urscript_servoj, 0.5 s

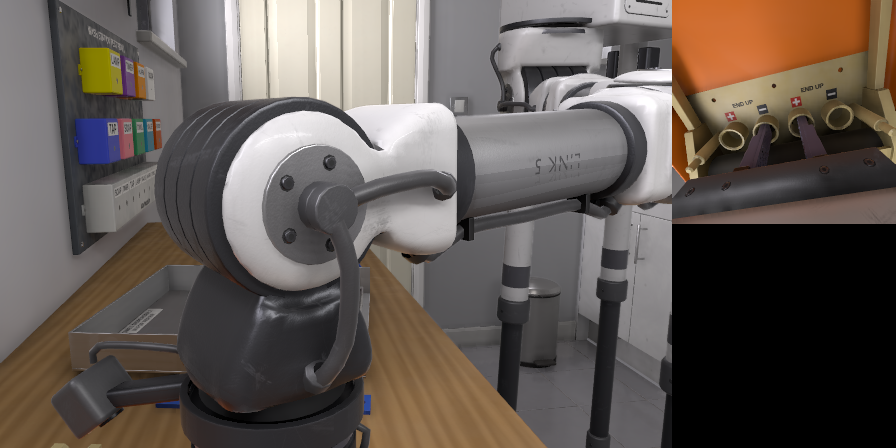R joints -62 86 90 56 94 88 37, 792 377 29, 0 0 -100, -51 -86 0, 37. Torso joints 674. Base. Camera 861 564 278, -45 -87 -19, -89 46 -1
servoj([-1.0853, 1.4971, 1.5653, 0.9691, 1.6319, 1.5344, 0.6451])
rq_move(169)
set_torso([0.674])
set_base([0.000, 0.000, 0.0000])

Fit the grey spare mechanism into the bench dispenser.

servoj([-1.0861, 1.5474, 1.5011, 0.9739, 1.6263, 1.6164, 0.6436])
set_base([0.000, 0.000, -0.0001])
